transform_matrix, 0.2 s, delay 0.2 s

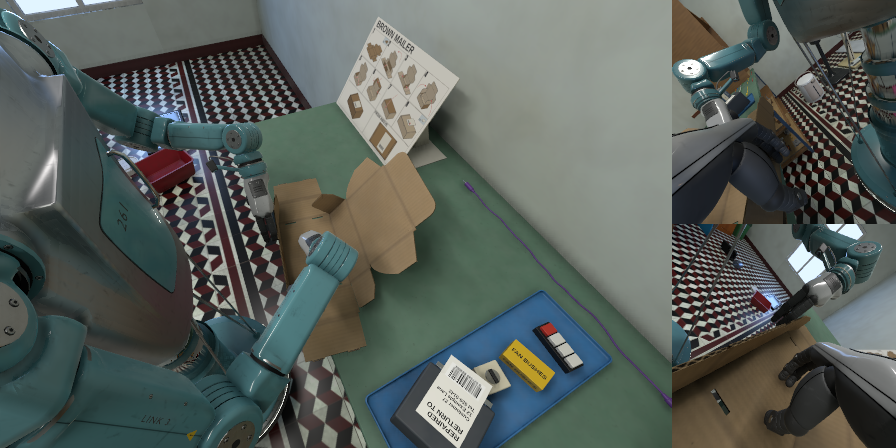R 397 -57 818, 12 2 -99, 1 100 2, 46, tips 13 19 124, 21 79 125, 4 79 125. L 319 90 830, -5 -5 -100, 1 100 -5, 50, tips 15 -14 125, 21 -80 126, 5 -79 126. Base. Camera 278 -423 1467, 26 55 -79, 89 -45 -2
right matrix: -0.993 0.013 0.117 0.397 0.016 1.000 0.021 -0.057 -0.116 0.023 -0.993 0.818; gripper: 0.046; thumb: 0.013 0.019 0.124; index: 0.021 0.079 0.125; middle: 0.004 0.079 0.125
left matrix: -0.999 0.013 -0.050 0.319 0.015 0.999 -0.047 0.090 0.049 -0.048 -0.998 0.830; gripper: 0.050; thumb: 0.015 -0.014 0.125; index: 0.021 -0.080 0.126; middle: 0.005 -0.079 0.126
base: 0.000 0.000 0.000

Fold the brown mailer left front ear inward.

right matrix: -0.994 0.016 0.107 0.396 0.019 1.000 0.024 -0.060 -0.106 0.026 -0.994 0.810; gripper: 0.065; thumb: 0.020 0.002 0.125; index: 0.021 0.082 0.126; middle: 0.004 0.081 0.125
left matrix: -1.000 0.011 0.027 0.349 0.010 0.998 -0.058 0.063 -0.028 -0.057 -0.998 0.833; gripper: 0.051; middle: 0.004 -0.079 0.125
